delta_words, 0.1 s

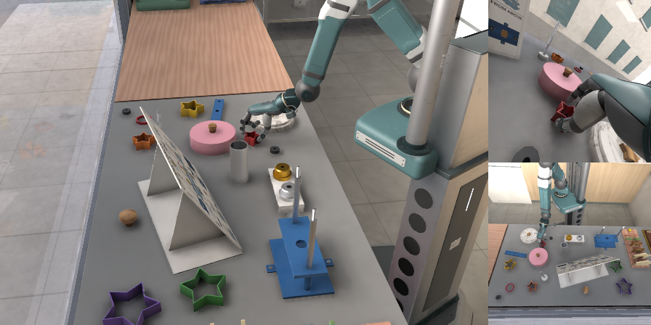R 18 837 1363, -31 95 -8, -89 -26 38, 26, tips 15 18 125, 15 75 125, 6 43 74. Base. Camera 873, 0 57 82, 100 1 0

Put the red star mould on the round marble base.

R right 1 down 9 tipaway 0 close 5t500504500i500497500m500500500 B500500500
